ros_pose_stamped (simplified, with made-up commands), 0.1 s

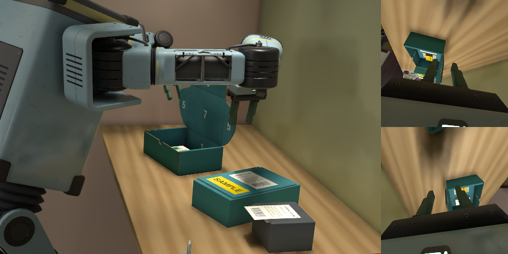R 553 -172 985, 2 20 -98, -99 15 1, 51. L 622 226 966, -11 -59 -80, 99 -17 -1, 34. Base. Camera -708 -1408 1444, 63 73 -27, 77 -64 7
right_pose: {position: {x: 0.5528, y: -0.1717, z: 0.9854}, orientation: {x: -0.646, y: 0.756, z: 0.070, w: 0.076}}
right_gripper: {position: 0.0514}
left_pose: {position: {x: 0.6218, y: 0.2256, z: 0.9660}, orientation: {x: 0.723, y: 0.614, z: -0.246, w: 0.203}}
left_gripper: {position: 0.0337}
base: {forward: 0.0000, left: 0.0000, turn_left: 0.000}

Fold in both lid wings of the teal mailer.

right_pose: {position: {x: 0.5527, y: -0.1717, z: 0.9853}, orientation: {x: -0.646, y: 0.756, z: 0.070, w: 0.076}}
right_gripper: {position: 0.0499}
base: {forward: 0.0002, left: 0.0002, turn_left: 0.000}
